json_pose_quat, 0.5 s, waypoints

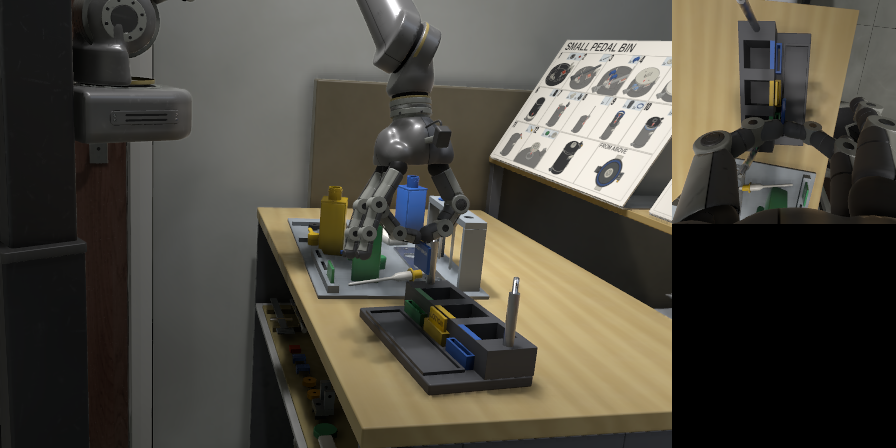R 300 -480 971, -6 -27 -96, -91 41 -6, 0, tips 0 -13 158, 30 95 176, 0 8 160, -30 95 176. Base. Camera -450 -1146 1234, 64 73 -24, 76 -65 6
{"arm": {"position": [0.300, -0.480, 0.971], "rotation": [0.099, 0.534, -0.834, 0.098], "gripper": 0.000, "thumb": [0.000, -0.013, 0.158], "index": [0.030, 0.095, 0.176], "middle": [0.000, 0.008, 0.160], "ring": [-0.030, 0.095, 0.176]}, "base": [0.000, 0.000, 0.000]}

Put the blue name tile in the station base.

{"arm": {"position": [0.275, -0.579, 0.920], "rotation": [0.098, 0.549, -0.824, 0.104], "thumb": [0.000, -0.007, 0.155], "middle": [0.000, 0.000, 0.156], "ring": [-0.030, 0.096, 0.176]}}
